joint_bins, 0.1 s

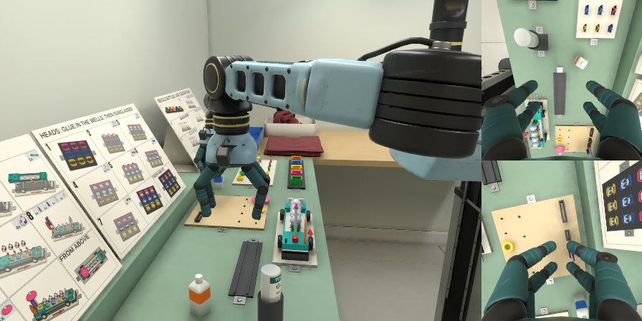R joints 95 31 -108 64 -67 69 -142, 600 -167 117, 4 25 -97, 99 -17 -1, 14, tips 18 -15 131, 19 15 131, -19 15 131, -19 -15 131. L joints 104 61 -98 109 -82 92 48, 453 258 202, 0 0 -100, 100 2 0, 69, tips 19 43 131, 19 -43 131, -19 -43 131, -19 43 131. Torso joints 667. Base. Camera 345 814 450, 16 -95 -28, -99 -16 -1

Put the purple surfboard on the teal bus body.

125 121 130 114 129 132 113 31 128 128 128 128 128 128 128 128 128 128 128 128 128 128 128 128 128 128 128 159 128 128 128 128 128 128 128 128 128 128 128 128 128 128 128 128
